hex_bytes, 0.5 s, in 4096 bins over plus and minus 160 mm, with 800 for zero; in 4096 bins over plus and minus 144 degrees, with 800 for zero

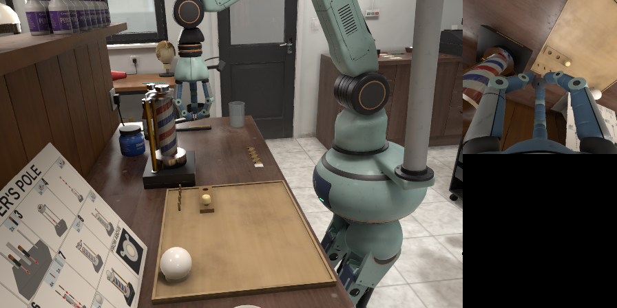R -106 264 918, 0 100 -1, 8 -1 -100, 19, tips 0 -19 146, 14 9 146, -14 9 146. Base. Camera 494, -1 39 92, 100 3 0

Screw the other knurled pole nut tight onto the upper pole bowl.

40C670492801802615F8E80080080080C7F98047F3801806800800800
